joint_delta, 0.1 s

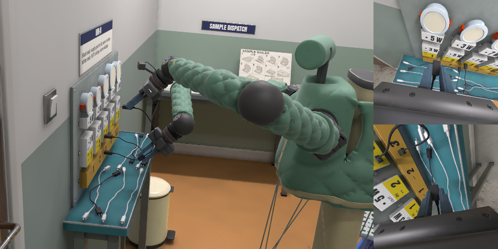R joints 93 20 -98 117 42 -84 17, 731 128 880, 72 11 -69, -70 12 -71, 17. L joints 130 52 -114 120 72 -68 -107, 775 218 1118, 71 0 -71, 0 -100 0, 17. Torso joints 524. Base. Camera 524 1734 1591, 3 -94 -33, -100 -6 8

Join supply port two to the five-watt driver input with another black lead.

R548488444484516531328483 L490525484508478514492483 B500500500
